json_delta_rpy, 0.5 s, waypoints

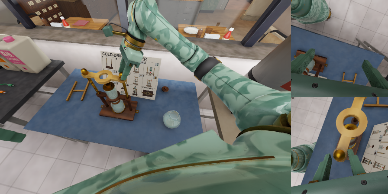R 465 -34 352, -2 48 -88, 100 3 -1, 38. L 317 323 373, 1 1 -100, 39 92 1, 110. Base. Camera 136 -23 636, 53 -18 -83, -33 -95 0

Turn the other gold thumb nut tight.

{"right": {"position": {"x": -0.1, "y": 8.4, "z": -5.9}, "rotation": {"roll": -28.4, "pitch": -2.0, "yaw": -0.3}}, "left": {"position": {"x": 0.0, "y": 0.3, "z": -0.1}, "rotation": {"roll": -0.1, "pitch": 0.0, "yaw": 0.0}}}
